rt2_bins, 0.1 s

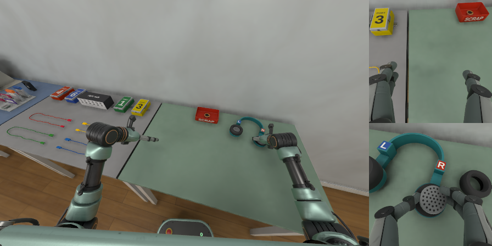R 586 -439 841, 60 -19 -77, -12 -98 15, 40, tips 0 -27 143, 12 26 146, -12 36 147. L 498 235 952, 59 -22 -78, -35 -94 0, 126, tips 0 75 145, 12 -74 147, -12 -74 147. Base. Camera 125 10 1462, 67 3 -74, 5 -100 0

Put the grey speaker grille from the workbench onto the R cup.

0 128 128 130 128 128 128 204 128 128 128 128 128 128 128 128 128 128 128 128 128 128 128 0 128 128 128 128 128 128 128 128 128 128 128 128
